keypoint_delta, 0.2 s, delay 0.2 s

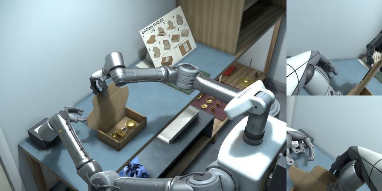R -224 1052 1277, 4 100 -3, -79 5 61, 20, tips 15 32 134, 26 67 135, 7 68 135, -11 43 71. L -311 1134 1217, 74 51 44, 53 -4 -85, 40, tips 14 -22 134, 26 -79 135, 7 -79 135, -11 -43 71. Base. Camera 1289, -1 64 77, 100 2 0

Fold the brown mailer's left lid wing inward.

R511510492484501512502498498t501505500i500492500m500492500r500500501 L500500499497500506501499498t500499500r500499500 B500500500
